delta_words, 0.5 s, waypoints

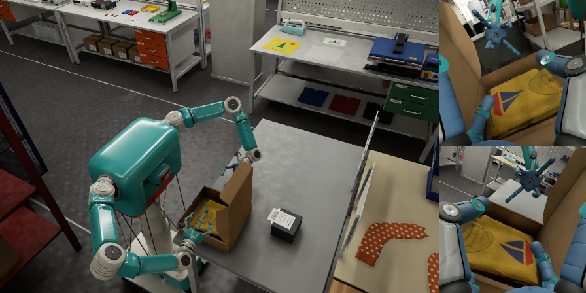R -114 1160 834, 33 1 94, 87 38 -31, 70, tips 0 -42 123, 96 0 108, 0 42 123, -93 0 111. L 16 1160 1066, -62 1 -79, -73 -39 57, 71, tips 0 42 123, 96 0 108, 0 -42 123, -96 0 108. Base. Camera 2131, -2 66 75, 100 3 0

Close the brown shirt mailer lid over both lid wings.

R left 6 down 17 away 3 tipnear 2 ccw 1 tipleft 2t500499500i500500500m500500500r497500498 L left 6 down 17 away 2 tipaway 3 cw 1 close 1i500500501m500500500r500500500 B500500500
